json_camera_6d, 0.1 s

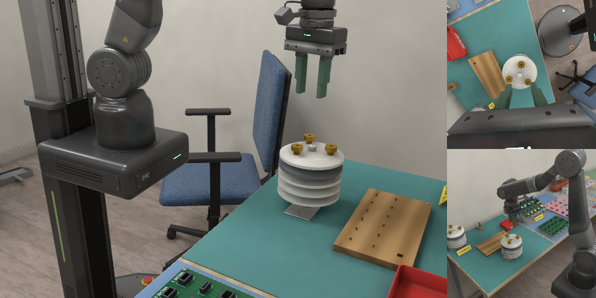R 173 -119 831, 0 92 39, -68 -29 68, 40. Base. Camera 480, 0 -92 -39
{"arm": {"position": [0.173, -0.119, 0.831], "rotation": [-0.737, 0.263, -0.623, -0.676, -0.285, 0.679], "gripper": 0.040}, "base": [0.000, 0.000, 0.000]}

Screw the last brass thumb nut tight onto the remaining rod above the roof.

{"done": true}
